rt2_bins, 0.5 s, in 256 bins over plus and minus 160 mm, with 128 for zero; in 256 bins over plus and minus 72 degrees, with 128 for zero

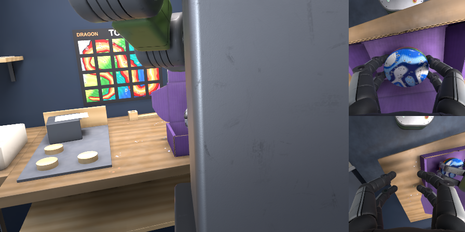R 486 -154 169, 7 7 -99, -1 100 7, 44, tips 18 -30 146, 18 30 146, -18 30 146, -18 -30 146. L 506 44 53, 0 0 -100, 4 100 0, 74, tips 19 47 147, 18 -43 146, -18 -45 146, -18 48 146. Base. Camera -301 132 320, 97 1 -26, 0 -100 -6

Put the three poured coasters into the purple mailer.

0 128 128 128 128 128 128 165 128 128 128 128 128 128 128 128 128 128 128 128 128 128 105 128 128 128 135 128 128 128 128 128 128 128 128 128 128 128 128 128 128 128
